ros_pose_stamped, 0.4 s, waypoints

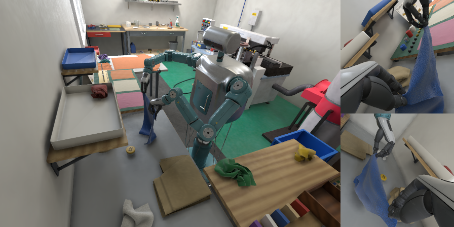R 479 -241 247, 10 12 -99, 62 77 16, 0, tips 14 40 125, 21 46 124, 5 53 127. L 479 8 224, 10 -8 -99, -79 60 -13, 1, tips 15 -38 125, 22 -52 126, 5 -55 126. Base. Camera 751 825 860, -34 -73 -59, -92 38 7
right_pose: {position: {x: 0.4786, y: -0.2409, z: 0.2470}, orientation: {x: 0.329, y: 0.941, z: 0.075, w: 0.025}}
right_gripper: {position: 0.0000}
right_thumb: {thumb_x: 0.0143, thumb_y: 0.0405, thumb_z: 0.1248}
right_index: {index_x: 0.0208, index_y: 0.0462, index_z: 0.1242}
right_middle: {middle_x: 0.0047, middle_y: 0.0534, middle_z: 0.1272}
left_pose: {position: {x: 0.4788, y: 0.0079, z: 0.2238}, orientation: {x: -0.442, y: 0.895, z: -0.059, w: 0.025}}
left_gripper: {position: 0.0009}
left_thumb: {thumb_x: 0.0148, thumb_y: -0.0378, thumb_z: 0.1254}
left_index: {index_x: 0.0220, index_y: -0.0525, index_z: 0.1257}
left_middle: {middle_x: 0.0046, middle_y: -0.0550, middle_z: 0.1256}
base: {forward: 0.0000, left: 0.0000, turn_left: 0.000}

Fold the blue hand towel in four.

right_pose: {position: {x: 0.4935, y: -0.2219, z: 0.2875}, orientation: {x: 0.347, y: 0.934, z: 0.081, w: 0.033}}
right_thumb: {thumb_x: 0.0190, thumb_y: 0.0746, thumb_z: 0.1075}
right_index: {index_x: 0.0186, index_y: 0.0274, index_z: 0.1140}
right_middle: {middle_x: 0.0049, middle_y: 0.0399, middle_z: 0.1195}
left_pose: {position: {x: 0.4935, y: 0.0335, z: 0.2758}, orientation: {x: -0.419, y: 0.905, z: -0.071, w: 0.030}}
left_gripper: {position: 0.0000}
left_thumb: {thumb_x: 0.0193, thumb_y: -0.0741, thumb_z: 0.1076}
left_index: {index_x: 0.0187, index_y: -0.0309, index_z: 0.1150}
left_middle: {middle_x: 0.0049, middle_y: -0.0431, middle_z: 0.1194}
